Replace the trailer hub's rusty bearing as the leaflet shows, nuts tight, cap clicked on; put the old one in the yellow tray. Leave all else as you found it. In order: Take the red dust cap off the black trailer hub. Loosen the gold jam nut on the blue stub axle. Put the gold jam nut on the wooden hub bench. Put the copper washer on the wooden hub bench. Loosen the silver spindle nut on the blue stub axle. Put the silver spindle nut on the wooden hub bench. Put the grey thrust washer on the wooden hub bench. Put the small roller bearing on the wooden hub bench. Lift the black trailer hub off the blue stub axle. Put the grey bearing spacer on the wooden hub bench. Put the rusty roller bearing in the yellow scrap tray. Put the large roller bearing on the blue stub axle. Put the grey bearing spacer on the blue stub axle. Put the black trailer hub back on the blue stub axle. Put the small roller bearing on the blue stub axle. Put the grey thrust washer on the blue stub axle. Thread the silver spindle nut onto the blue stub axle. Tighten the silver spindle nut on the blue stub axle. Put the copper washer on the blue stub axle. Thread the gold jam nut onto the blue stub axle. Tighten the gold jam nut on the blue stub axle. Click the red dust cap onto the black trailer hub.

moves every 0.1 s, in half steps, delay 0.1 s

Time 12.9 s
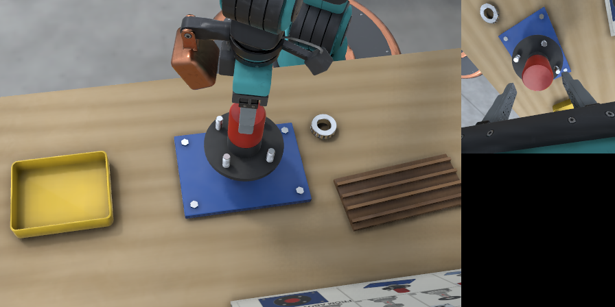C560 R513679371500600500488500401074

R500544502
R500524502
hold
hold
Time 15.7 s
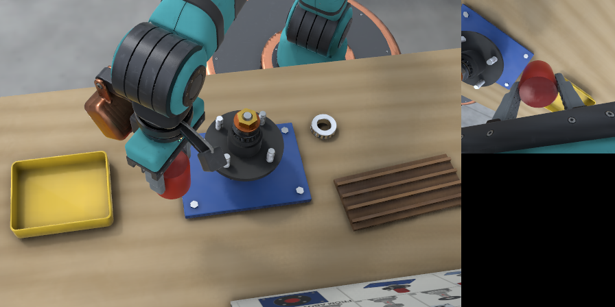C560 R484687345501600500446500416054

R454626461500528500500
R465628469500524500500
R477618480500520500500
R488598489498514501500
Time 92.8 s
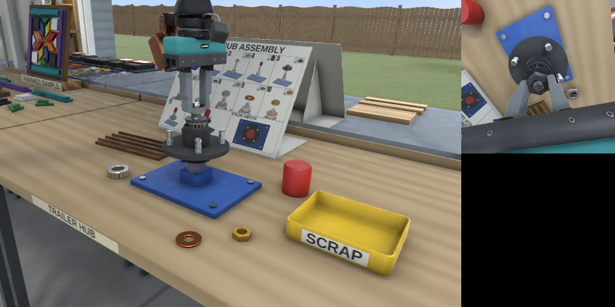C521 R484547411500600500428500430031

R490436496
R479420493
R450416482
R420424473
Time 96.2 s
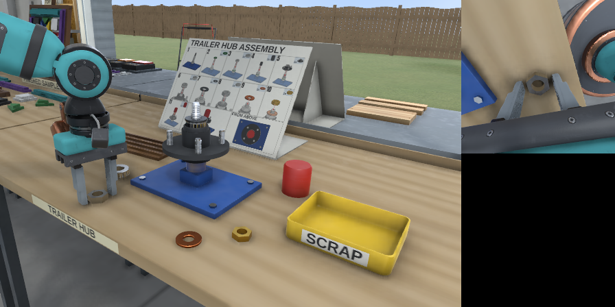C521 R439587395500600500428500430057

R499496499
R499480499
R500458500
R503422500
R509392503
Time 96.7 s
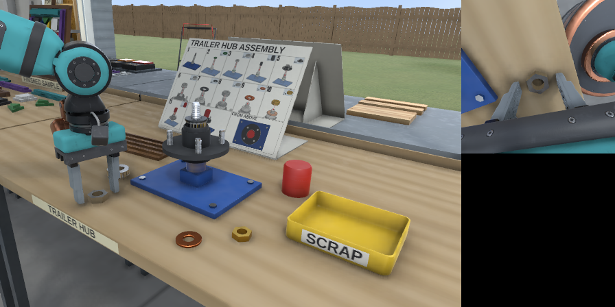C521 R439585395500600500428500430057

R520368505
R531358511
R547358515
R563364522
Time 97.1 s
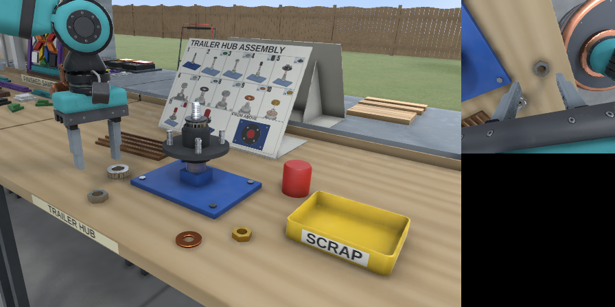C521 R442566395500600500428500430057

R581376528
R597390535
R612410539
R624430545
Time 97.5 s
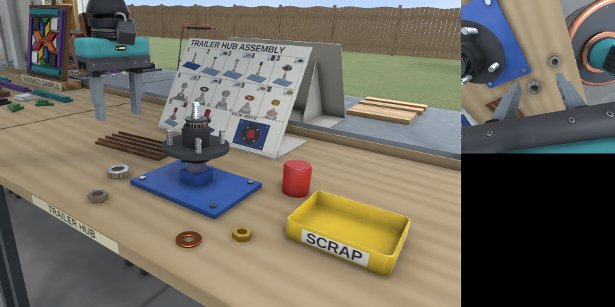C521 R453546400500600500428500431057

R631458546
R631482546
R610510539
R583530530
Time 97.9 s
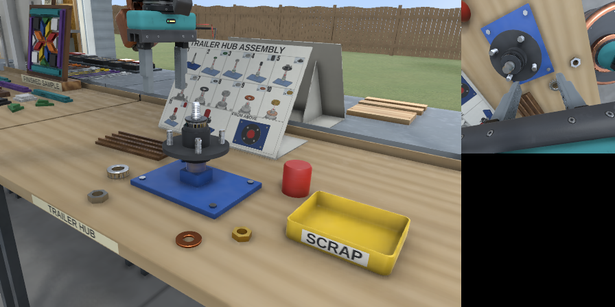C521 R473537407500600500428500430057

R547554518
R521570507
R504570501
R500556500
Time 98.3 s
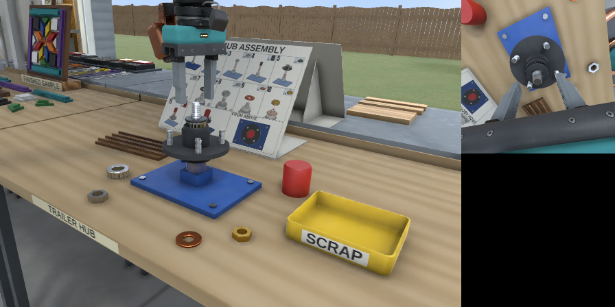C521 R484544411500600500428500430057

R497534500
hold
hold
hold
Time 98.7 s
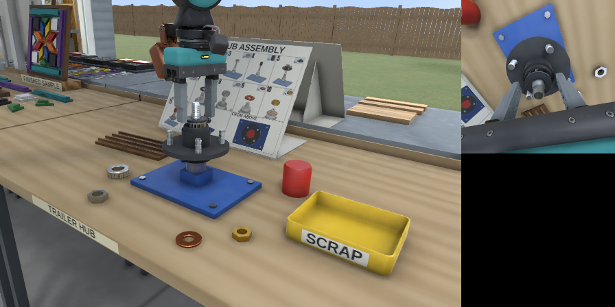C521 R484552411500600500428500430057

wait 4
R497496500
hold
hold
R497498500500500500460
R499498499500500500460
R499498499500500500460
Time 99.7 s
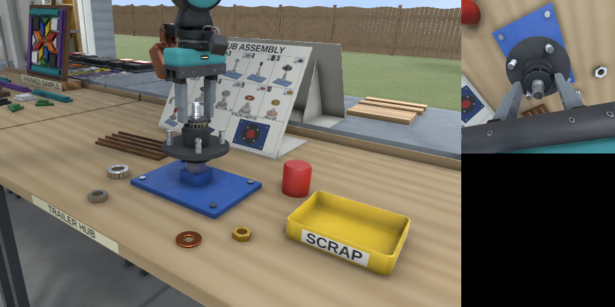C521 R484552411500600500428500430043

R499498499500500500490
R497488500500500500490
R497472500500500500490
R497444500
R494416500
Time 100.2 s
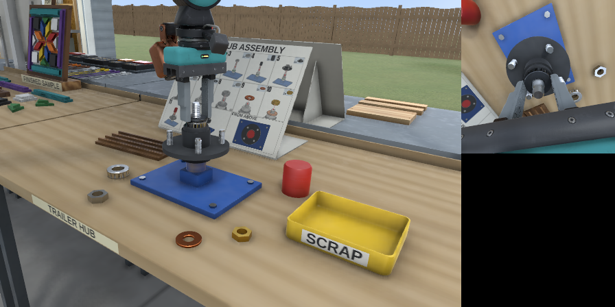C521 R484551411500600500428500430041

R485404507
R465410519
R437432536
R406458554
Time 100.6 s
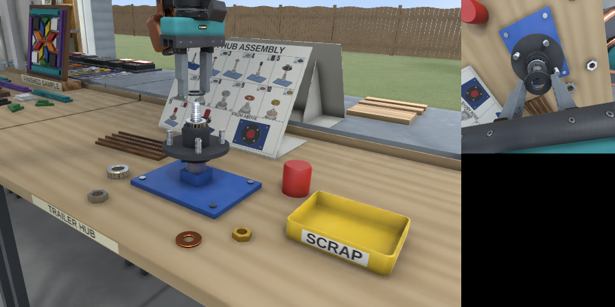C521 R482538412500600500428500431041

R384488565
R372514571
R371534573
R374552573
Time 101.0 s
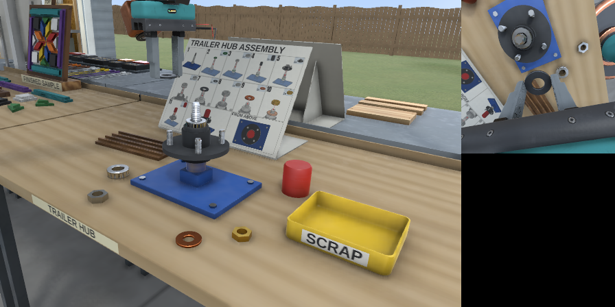C521 R467534421500600499428500430041

R378566568
R384576566
R391588561
R396598558
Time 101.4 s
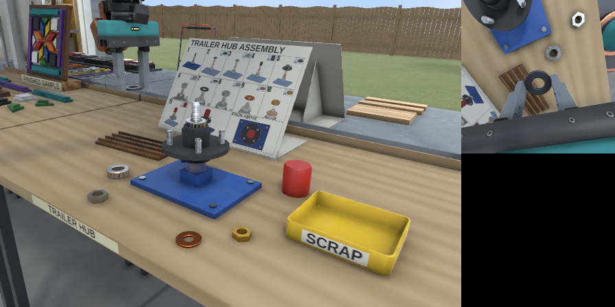C521 R447543432500600499428500431041

R405610552
R416620547
R430628538
R447634529
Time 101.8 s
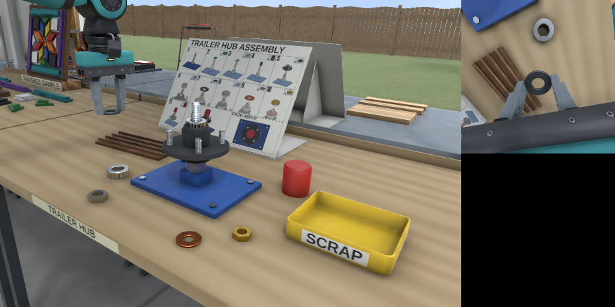C521 R432560441500600499428500430041

R462628519
R479612510
R489584503
R494552500
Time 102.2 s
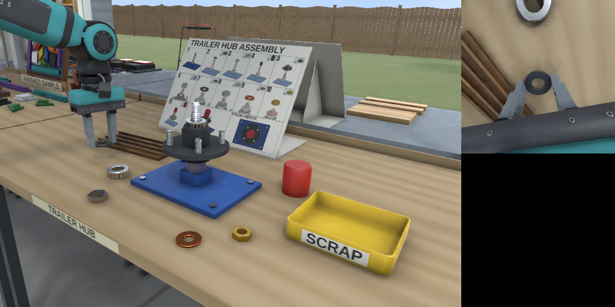C521 R425581446500600499428499430041

R497526500
R499510499
hold
hold
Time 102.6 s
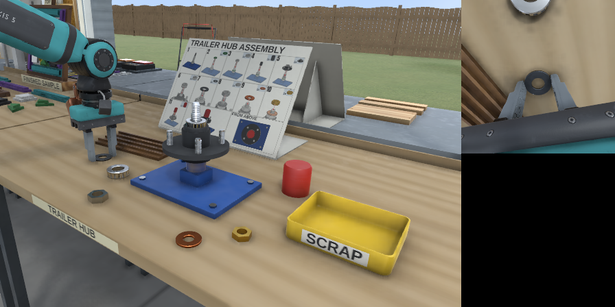C521 R424587446500600500428500430041

R499500499500500500514
hold
hold
hold
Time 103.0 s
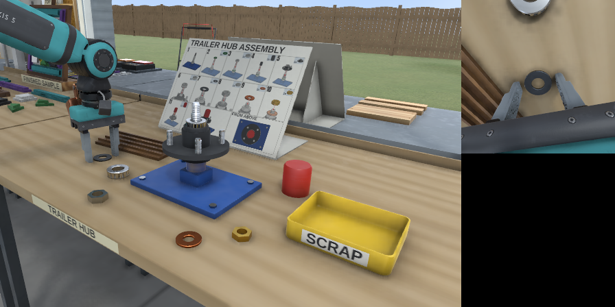C521 R424588446500600500428500430055

R499496499
R501482499
R504460496
R521428487
R538402475
R562388462
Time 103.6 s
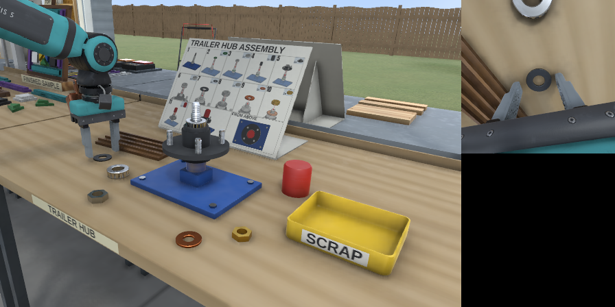C521 R425583445500600500428500430055

R579388451
R594396443
R602402438
R608410435
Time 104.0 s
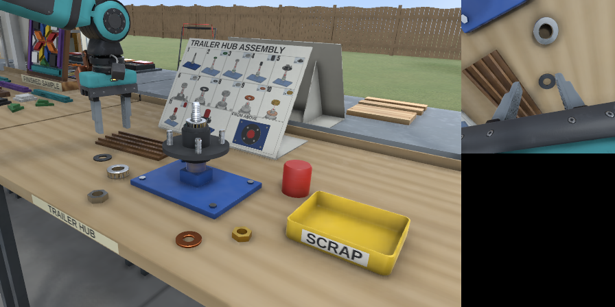C521 R436566439499600501428500430055

R611416432
R614422429
R616426429
R621432428
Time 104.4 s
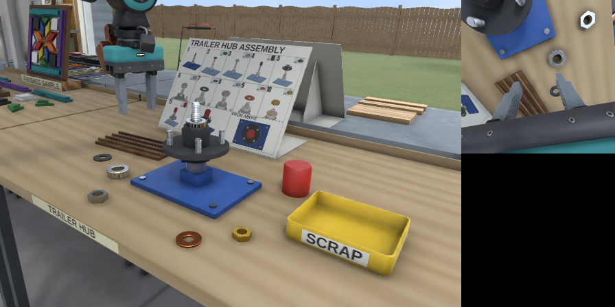C521 R454552429499600501428500430055

R621440427
R615452430
R604466436
R578490451
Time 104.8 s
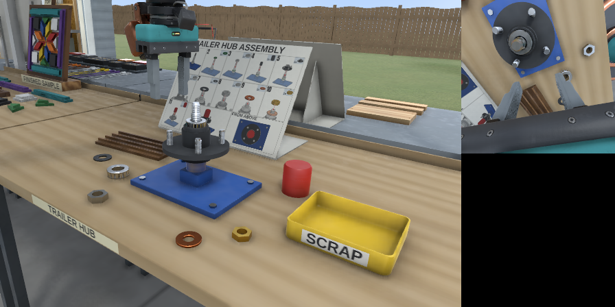C521 R473542418499600501428500430055

R553516465
R527548481
R511570491
R503572497
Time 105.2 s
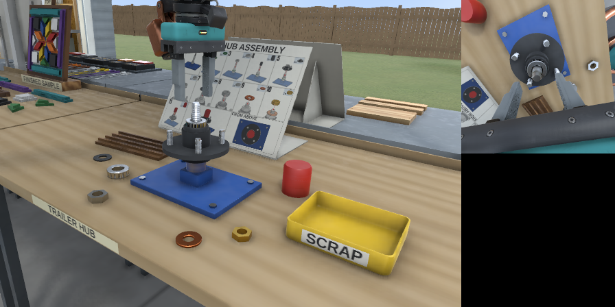C521 R484543411499600500428500430055

R499558499
R497534500
hold
R497504500
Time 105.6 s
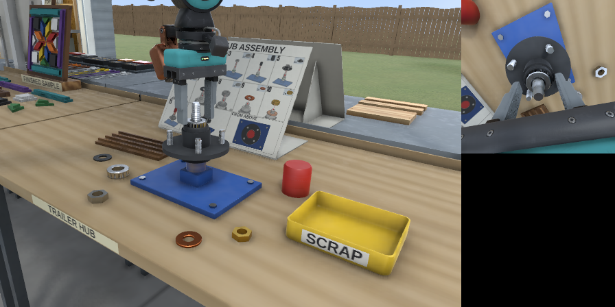C521 R484553411500600500428500430055

hold
hold
hold
R499498499500500500460
R499498499500500500460
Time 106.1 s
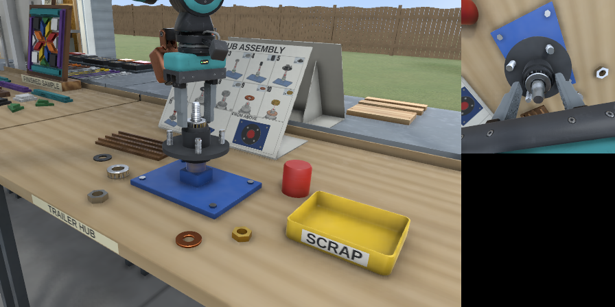C521 R484554411500600500428500430055

R499496499500500500460
R497496500500500500462
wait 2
R497488500
R499472499
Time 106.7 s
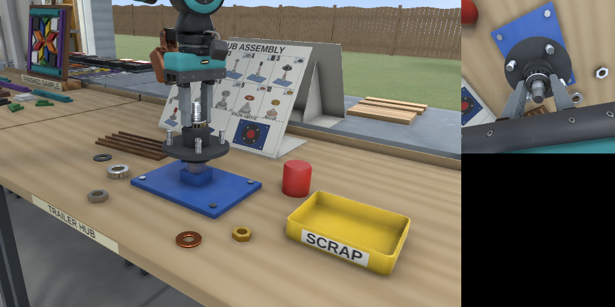C521 R484554411499600500428500430038

R499444499
R499414499
R497394503
R499386507
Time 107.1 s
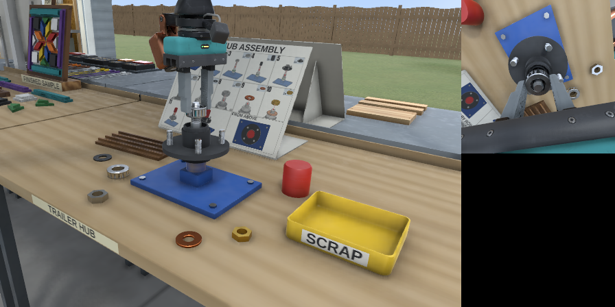C521 R484545411500600500428500430038

R499396527
R499410558
R501436593
R502464622
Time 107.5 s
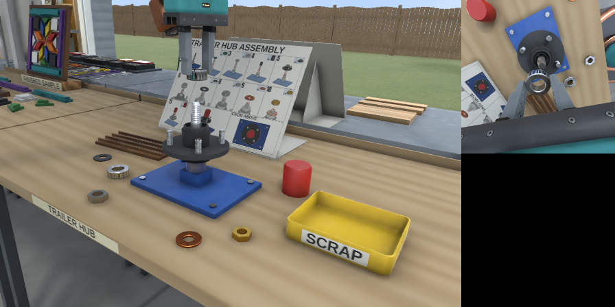C521 R484529416500600500428500430038

R502498636
R502532639
R501564629
R500592615
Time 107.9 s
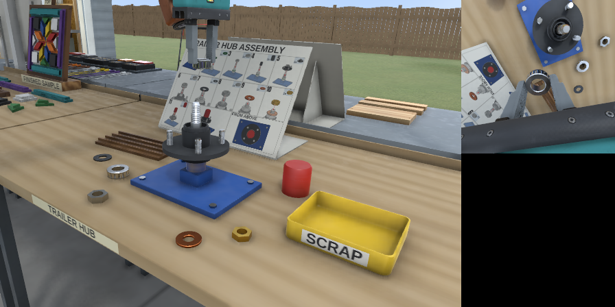C521 R485529437500600499428499430038

R499614596
R498628579
R500638561
R499644547
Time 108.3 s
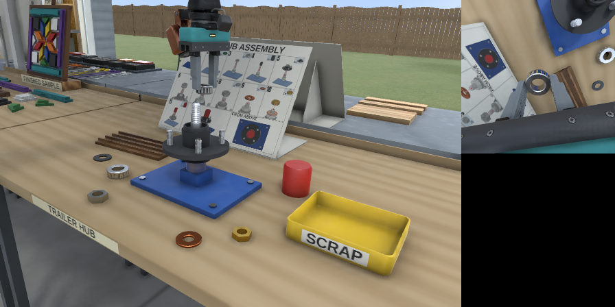C521 R486547452499600499428499430038

R499646533
R499646521
R496632513
R497612506
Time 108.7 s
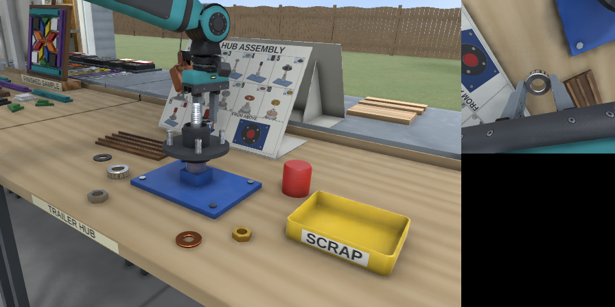C521 R486571458499600500428499430038

R497582503
R497550500
R499524499
R499510499
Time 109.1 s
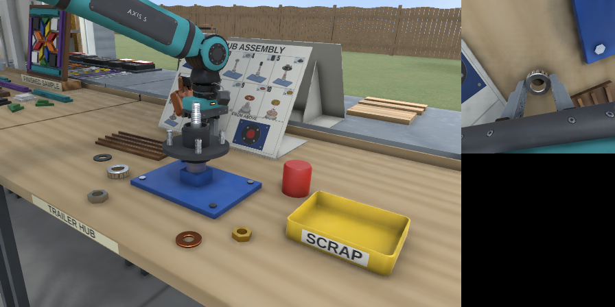C521 R486584459499600500428499430038

R499502499
hold
hold
R497498500500500500536
hold
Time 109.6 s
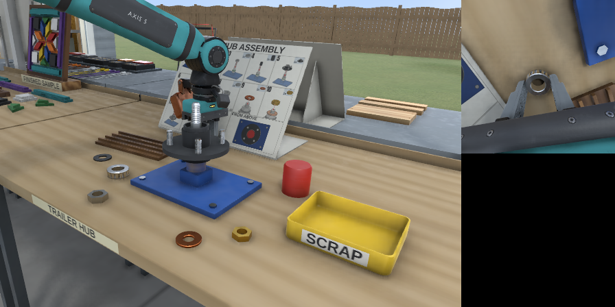C521 R486585459500600500428500430038

hold
R499498499
R499488499
R499472499
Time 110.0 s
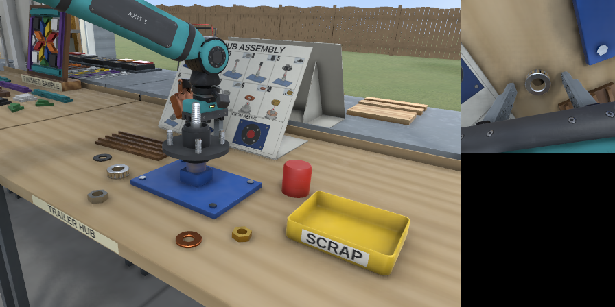C521 R486585459499600500428500430074

R499440496501498499500
R498404493501496499500
R497376483500494500500
R497358472500492500500
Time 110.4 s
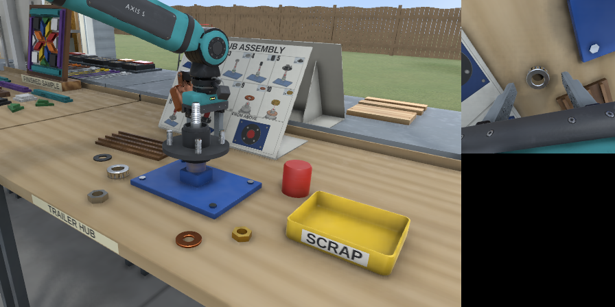C521 R486578458500600500429500430074

R497358455500492500500
R495362438500490500500
R495372419500490500500
R495386401499490499500
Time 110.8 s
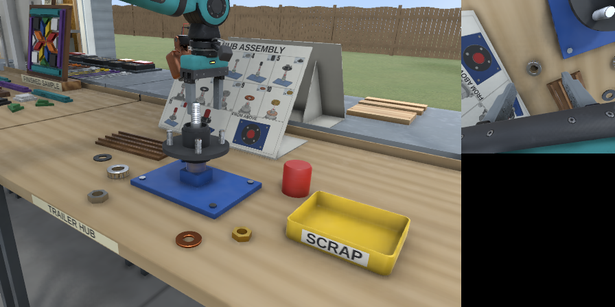C521 R486556452500600501432500427074

R495404384499490499500
R493424368497490500500
R492450360498490501500
R491476357498490501500
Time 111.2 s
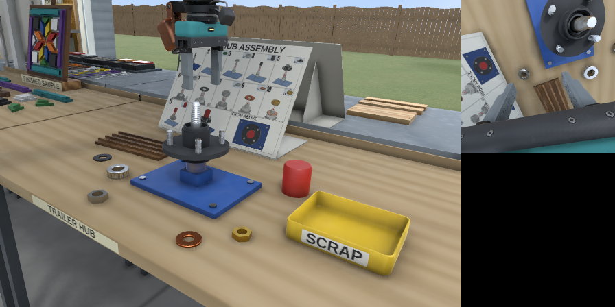C521 R485540435500600501436501423074

R493504373500492500500
R494524401499494498500
R496550435497496500500
R498572467
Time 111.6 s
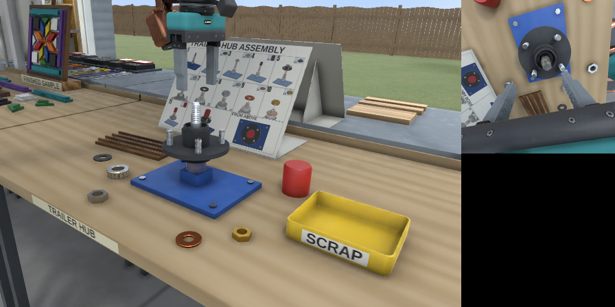C521 R484538415500600501440501420074

R498590487
R498598497
R497590500
R497570500
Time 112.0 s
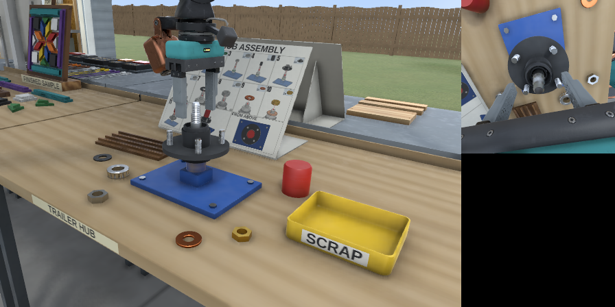C521 R484551411500600500441500419074

R497546500
hold
hold
hold
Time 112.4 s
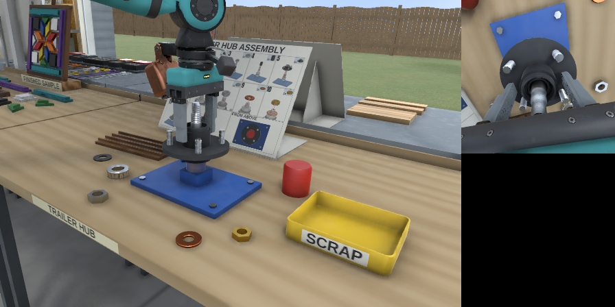C521 R484561411500600500441499419074

hold
R497498500502500499460
R497498500502500499460
R497498500500500500460
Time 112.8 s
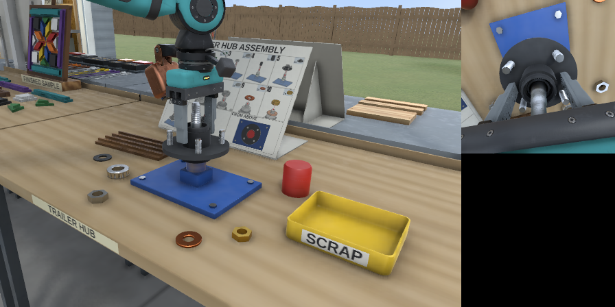C521 R484561411500600500441500419059

R497498500500500500490
R497496500500500500490
R497482500500500500490
R497464500
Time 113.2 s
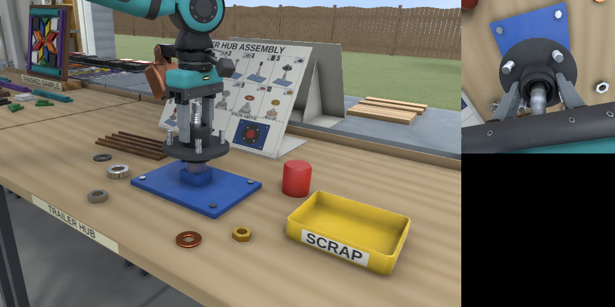C521 R484561411500600500441500419056

R497430500
R497398500
R499368498
R499362498
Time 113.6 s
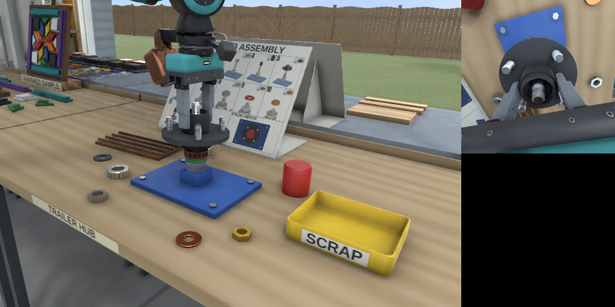C521 R484552411499600500441499419056

R500364500
R501374502502498499500
R513392508502496499500
R531412515502494499500
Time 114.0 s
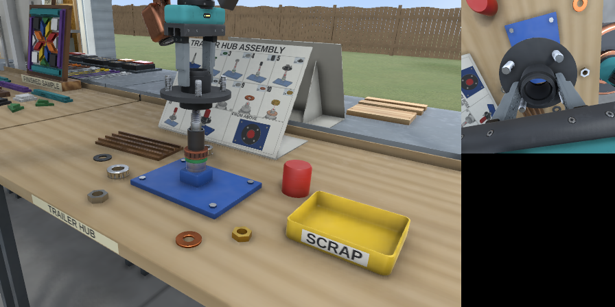C521 R484533411499600500441500419056

R563440529499492498500
R591466543499490498500
R612490554499490498500
R621510559500488500500
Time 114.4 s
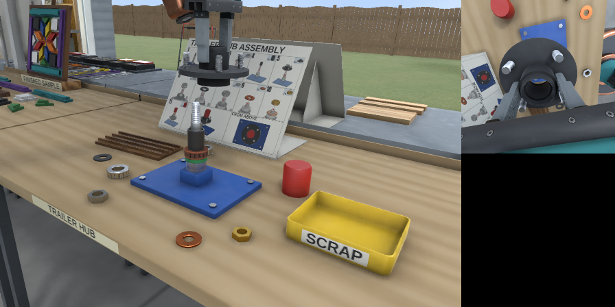C521 R495525415500600500445500416056

R620522558500488500500
R619532558502486499500
R618538558502486499500
R618544557502486499500
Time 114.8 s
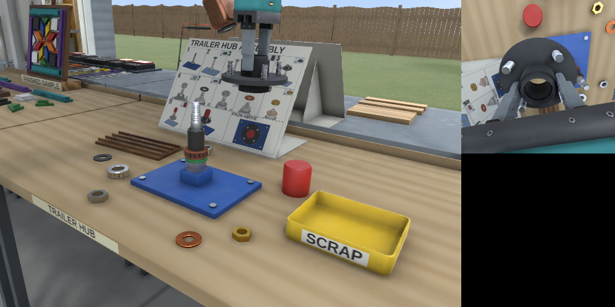C521 R515530425500600500451500413056

R616548558500486500500
R615552555499484498500
R612556554499484498500
R609560553499486498500
